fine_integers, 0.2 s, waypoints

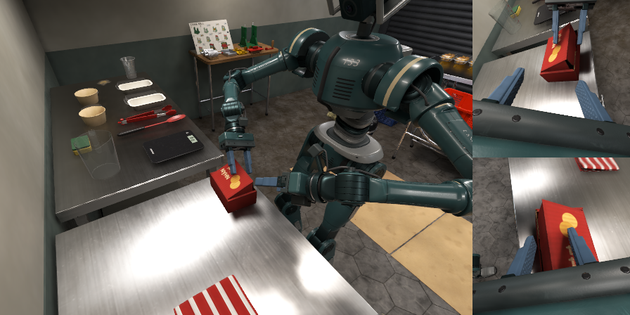R 485 50 83, 22 75 -63, 95 -1 32, 49. L 477 203 143, 36 -81 -47, -81 -2 -59, 80. Base. Camera 781 604 606, -36 -71 -60, -89 45 0
48502,4992,8329,-16703,-19231,-11073,4930,47708,20281,14329,14855,-20422,14849,7985,0,0,0

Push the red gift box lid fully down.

48105,5045,7770,-17107,-18161,-9174,4894,47732,20258,14314,14855,-20423,14850,7985,5,-3,0
